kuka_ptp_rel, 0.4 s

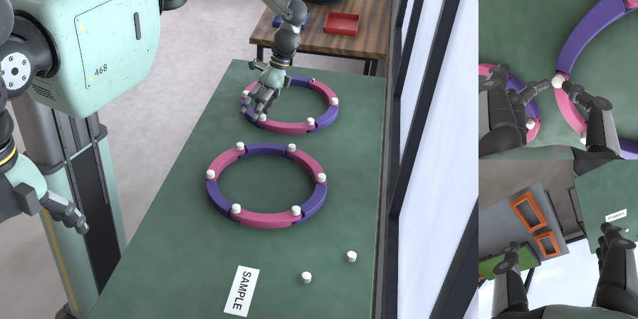R joints 1 136 4 110 -75 44 27, 398 -466 440, 0 0 -100, 0 100 0, 126, tips 0 -75 145, 23 74 147, 0 74 147, -23 74 147. L joints 88 105 -118 110 -68 9 -5, 214 496 58, -13 -30 -94, 10 94 -32, 18, tips 0 15 142, 23 -80 144, 0 -21 146, -23 -80 144. Torso joints 813. Base. Camera 849 -692 934, -41 67 -62, 85 52 1

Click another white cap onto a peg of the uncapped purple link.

R: PTP_REL {A1 -0.16, A2 0.01, A3 0.03, A4 -0.10, A5 0.06, A6 0.00, A7 -0.01}
L: PTP_REL {A1 1.20, A2 -2.40, A3 4.39, A4 7.29, A5 -2.77, A6 -1.86, A7 10.05}
L: GRIP(44.9)
L: SET_thumb({thumb_x 0.0, thumb_y 5.6, thumb_z 1.3})
L: SET_index({index_x 0.0, index_y -10.4, index_z -7.3})
L: SET_middle({middle_x 0.0, middle_y -3.6, middle_z 1.1})
L: SET_ring({ring_x 0.0, ring_y -9.7, ring_z -6.7})
